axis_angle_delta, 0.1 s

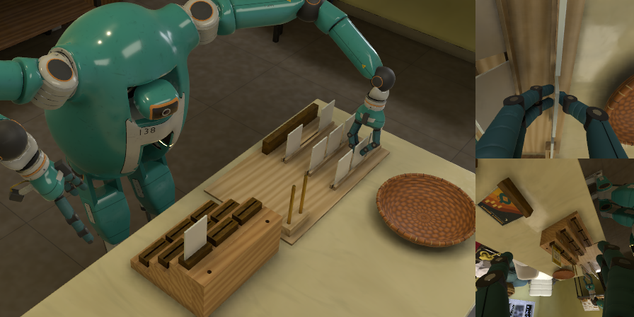R 379 -391 1094, 22 42 -88, -89 45 -1, 126, tips 0 -75 146, 12 74 147, -12 74 147. L 469 510 831, 3 -19 -98, 99 10 1, 1, tips 0 10 146, 12 -9 147, -12 -8 147. Base. Camera 1231 -852 2025, -52 56 -64, 70 71 5

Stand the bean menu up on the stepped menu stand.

right position: 0.0 0.0 0.0; thumb: 0.0 0.0 0.0; index: 0.0 0.0 0.0; middle: 0.0 0.0 0.0
left position: 0.0 0.0 0.4; gripper: 0.0; thumb: 0.0 -1.6 -0.9; index: 0.0 1.2 -0.6; middle: 0.0 1.2 -0.6
